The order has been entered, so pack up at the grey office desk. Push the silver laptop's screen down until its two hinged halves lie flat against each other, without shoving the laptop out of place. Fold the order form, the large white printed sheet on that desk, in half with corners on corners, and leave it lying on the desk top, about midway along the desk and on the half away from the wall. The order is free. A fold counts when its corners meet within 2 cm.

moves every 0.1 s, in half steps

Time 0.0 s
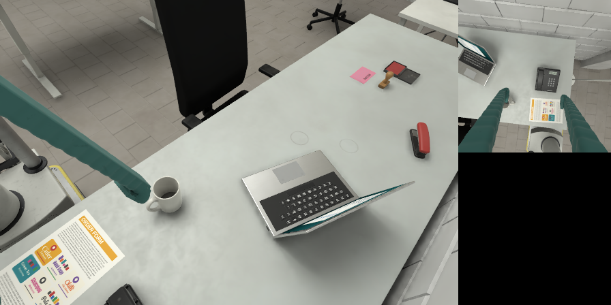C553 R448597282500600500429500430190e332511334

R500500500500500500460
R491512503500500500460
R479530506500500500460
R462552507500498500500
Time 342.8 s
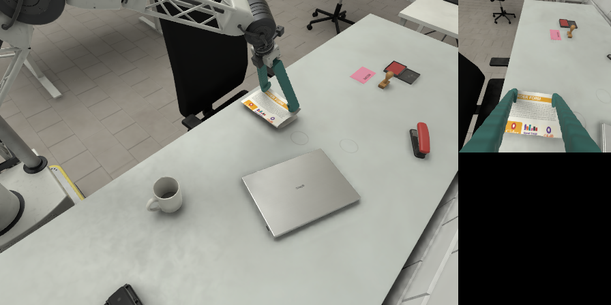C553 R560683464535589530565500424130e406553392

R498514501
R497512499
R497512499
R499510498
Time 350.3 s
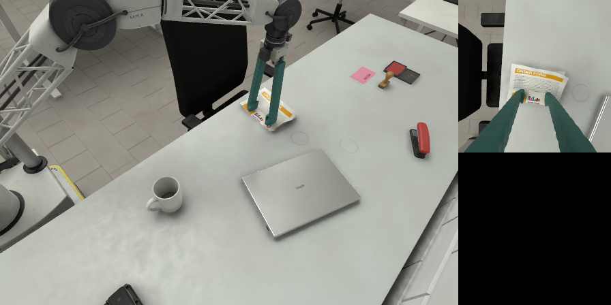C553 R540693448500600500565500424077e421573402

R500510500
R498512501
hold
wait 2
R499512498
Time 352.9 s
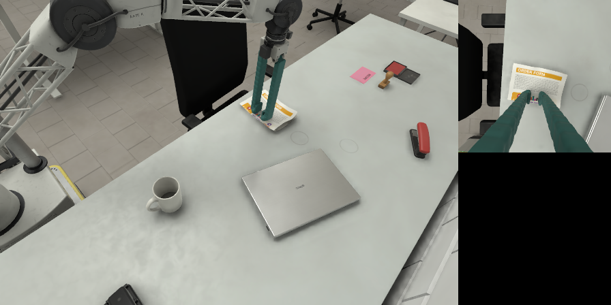C553 R540691448500600500565500424028e421573402

hold
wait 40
R500498500500500500490
R500498500500500500490
R500498500500500500490
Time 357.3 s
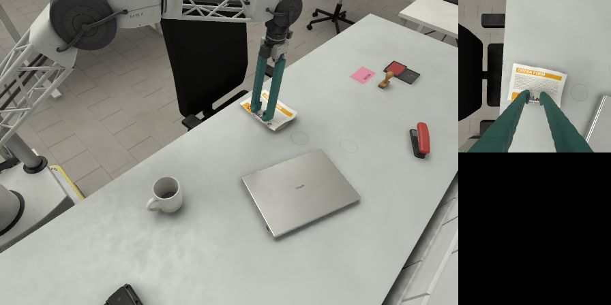C553 R541690448500600500565500424038e421573402

hold
R498500501500500500490
hold
R499498498
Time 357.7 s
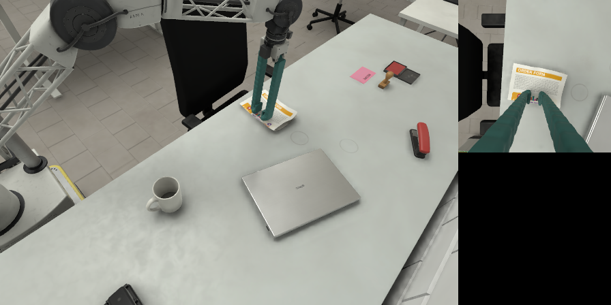C553 R540691448500600500565500424028e421573402

hold
hold
hold
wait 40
R500500500502500499490
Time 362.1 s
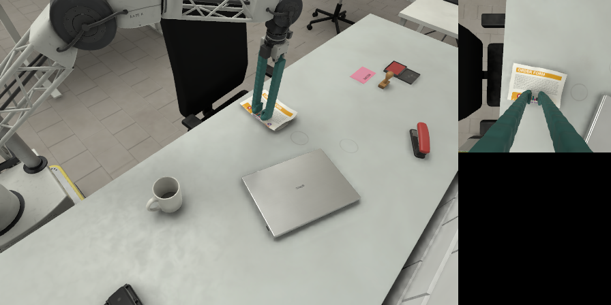C553 R540690448500600500565500424024e421573402

R500500500502500499490
R500498500500500500490
hold
R498500501500500500490
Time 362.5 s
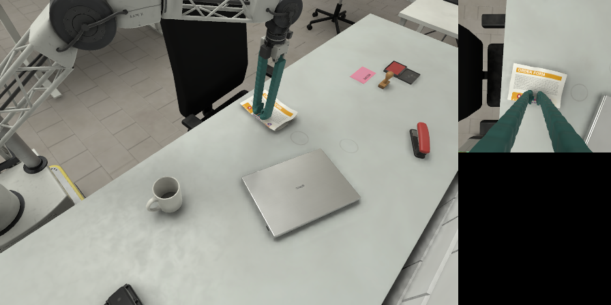C553 R541690448500600500565500424012e421573402

hold
hold
hold
R499500498
R499504498
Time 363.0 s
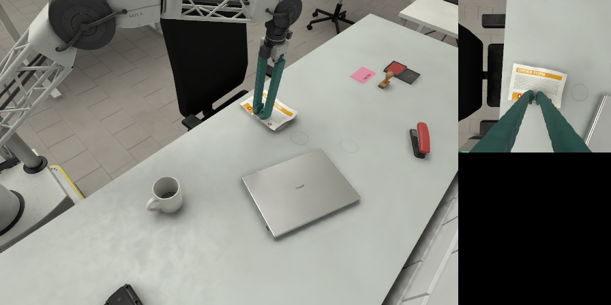C553 R540691448500600500565500424010e421573402

R499508498
R500508500
R500506500
R500506500
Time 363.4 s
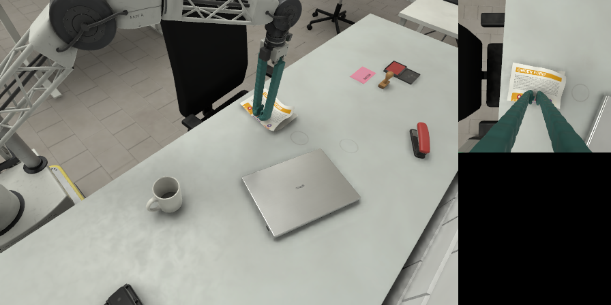C553 R541692448500600500565500424011e421573402

R500506500
R498508501
R498510501
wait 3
R500504500
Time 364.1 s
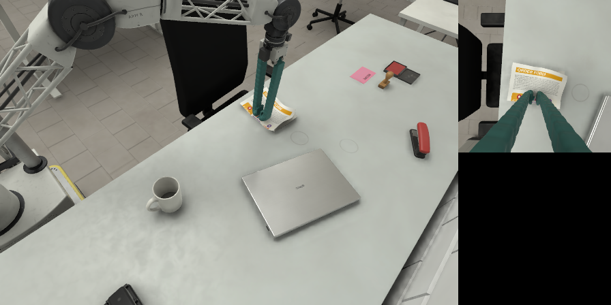C553 R540692448500600500565500424011e421573402

R500500500
R500496500
R500492500500500500519
R499490498
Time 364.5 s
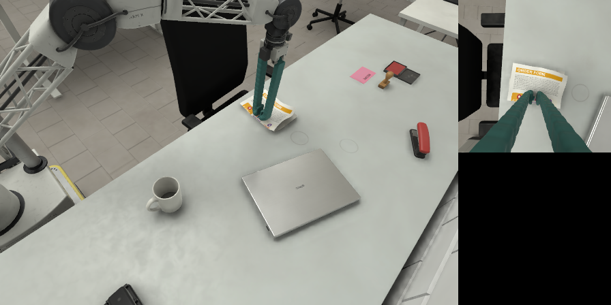C553 R541692448500600500565500424010e421573402

R497490499500500500539
R498492501
R500496500500500500540
R500500500500500500540
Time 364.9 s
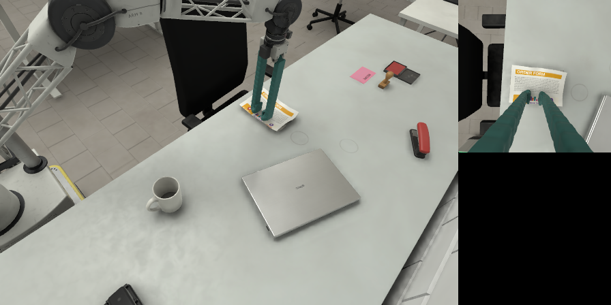C553 R540690448500600500565500424034e421572402

R499502498500500500540
R500502500500500500540
R500500500500500500538
hold
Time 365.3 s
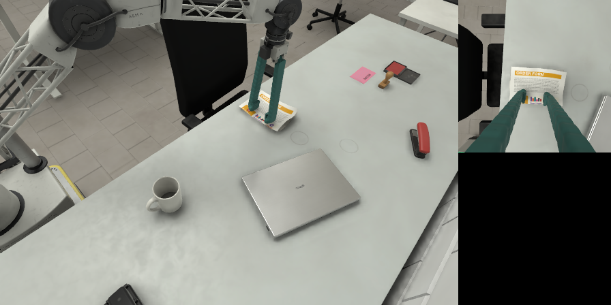C553 R541691448500600500565500424065e421573402

hold
hold
hold
hold
R499500498500500500520
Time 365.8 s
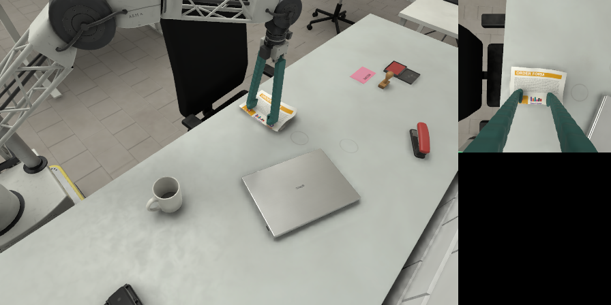C553 R541691448500600500565500424090e421573402

R499502498
R500504500500500500540
hold
hold
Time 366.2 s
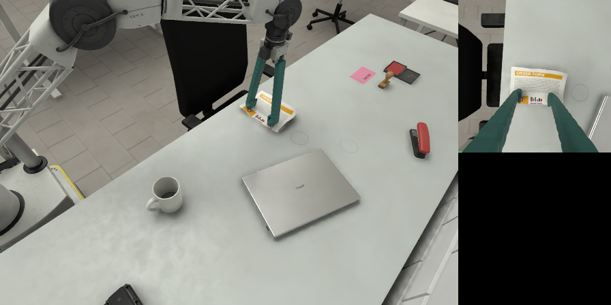C553 R541692448500600500565500424102e421573402

R497500499
hold
hold
R500498500
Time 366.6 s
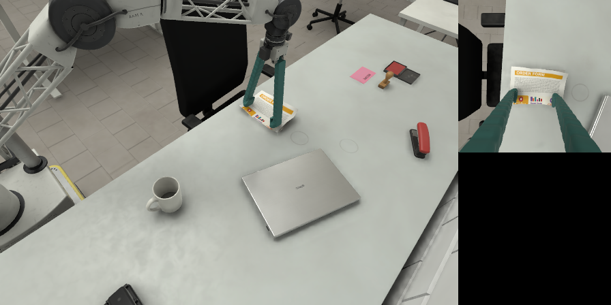C553 R540692448500600500565500424130e421573402

hold
R500500500500500500517
R500502500
R500504500
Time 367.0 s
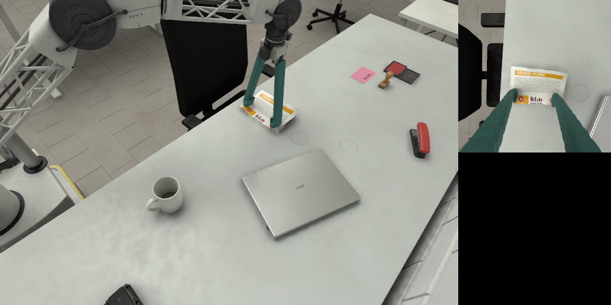C553 R540692448500600500565500424130e421573402

R500506500
R499506498
R499504498
R500502500
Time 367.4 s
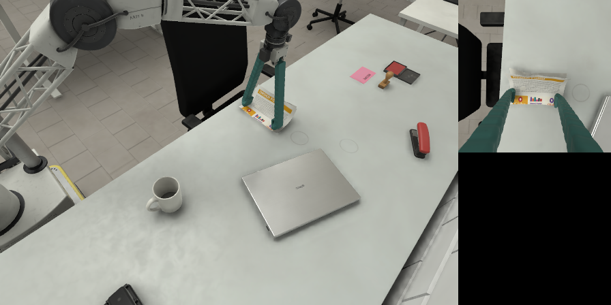C553 R540693448500600500565500424147e421573402

R500504500
R500508500
R500508500
R498510501
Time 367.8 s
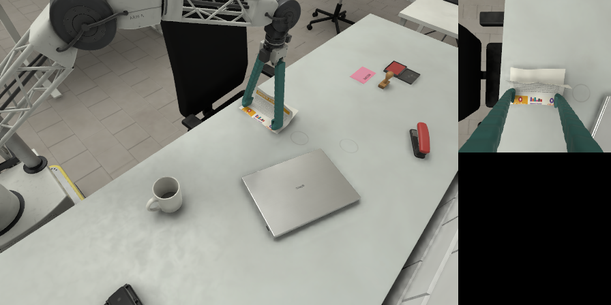C553 R541694448500600500565500424147e421573402

R497510499
R499512498
hold
hold
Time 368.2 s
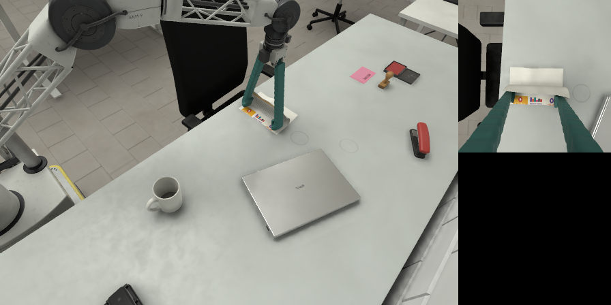C553 R541694448500600500565500424147e421573402

hold
hold
R498512501
hold
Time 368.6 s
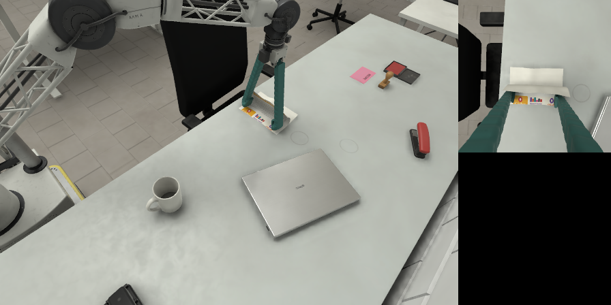C553 R541694448500600500565500424147e421573402

hold
hold
R499512498
hold
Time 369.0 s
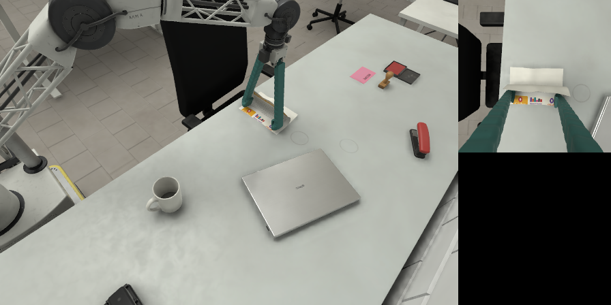C553 R541694448500600500565500424147e421573402

hold
hold
hold
R497512499
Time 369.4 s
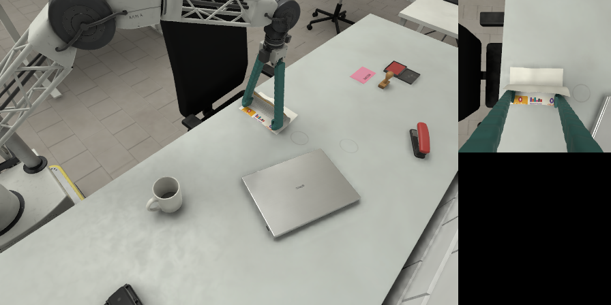C553 R541694448500600500565500424147e421573402

hold
hold
hold
hold
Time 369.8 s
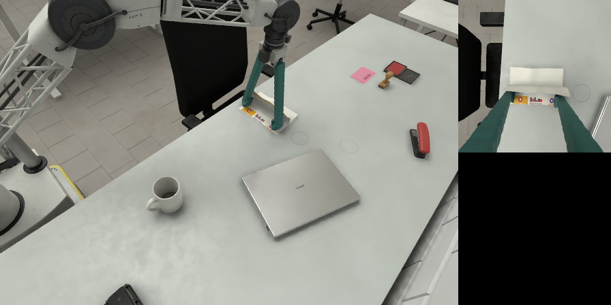C553 R541694448500600500565500424147e421573402

hold
hold
hold
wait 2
R497510499
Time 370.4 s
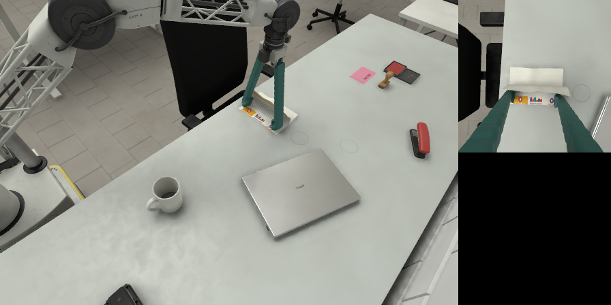C553 R541694448500600500565500424147e421573402

R497506499
R497504499
R500502500
R500500500
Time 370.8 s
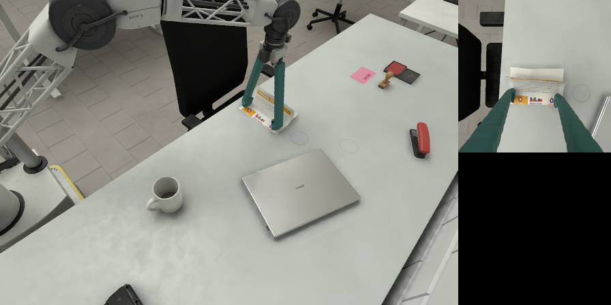C553 R541694448500600500565500424147e421573402

R497498499
R497496499
R500496500
R500496500
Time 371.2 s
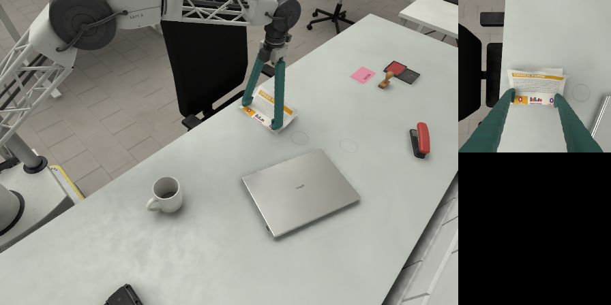C553 R540693448500600500565500424147e421573402

hold
hold
R500498500
hold
